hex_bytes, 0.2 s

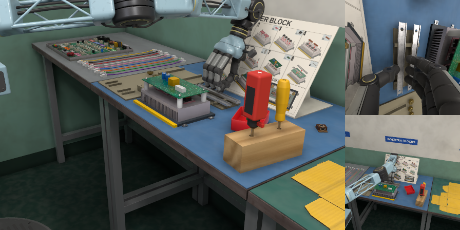R 159 418 1236, -35 91 -23, -76 -42 -50, 13, tips 0 -19 176, 30 17 178, 0 17 178, -30 17 178. Base. Camera 457, 0 40 92, 100 0 0

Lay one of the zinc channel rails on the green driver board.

7FC84281C800800800E9C800800800800800800800800800800800800800800800
